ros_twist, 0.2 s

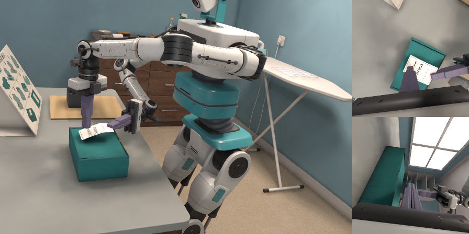R 445 37 120, 82 58 1, -1 0 100, 0. L 536 41 139, 0 0 -100, -88 -47 0, 0. Base. Camera 816 1096 625, -48 -80 -37, -88 46 14

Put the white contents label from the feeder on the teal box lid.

right_twist: {linear: {x: 0.001, y: 0.006, z: -0.008}, angular: {x: 0.00, y: 0.00, z: 0.00}}
right_gripper: {position: 0.001}
left_twist: {linear: {x: 0.000, y: 0.000, z: 0.000}, angular: {x: 0.00, y: 0.00, z: 0.00}}
left_gripper: {position: 0.000}
cmd_vel: {linear: {x: 0.000, y: 0.000}, angular: {z: 0.00}}
